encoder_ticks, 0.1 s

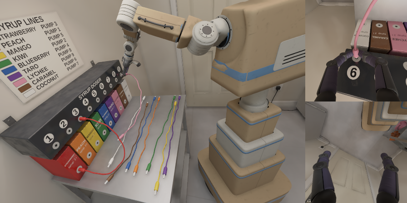R joints -15 138 25 136 -55 31 74, 271 -345 285, 0 0 -100, 0 100 0, 126, tips 0 -74 146, 0 74 147. L joints -42 130 15 88 -43 -4 93, 491 608 240, 44 38 -82, -84 50 -22, 9, tips 0 12 146, 0 -13 146. Torso joints 542. Base. Camera -477 569 609, 82 -8 -57, -25 -94 -22
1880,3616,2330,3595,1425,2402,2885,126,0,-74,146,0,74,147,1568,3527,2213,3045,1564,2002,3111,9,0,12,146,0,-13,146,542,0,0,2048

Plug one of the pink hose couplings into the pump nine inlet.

1879,3616,2331,3595,1425,2402,2885,126,0,-74,146,0,74,147,1554,3528,2214,3014,1575,2018,3096,0,0,-2,139,0,8,136,542,0,0,2048
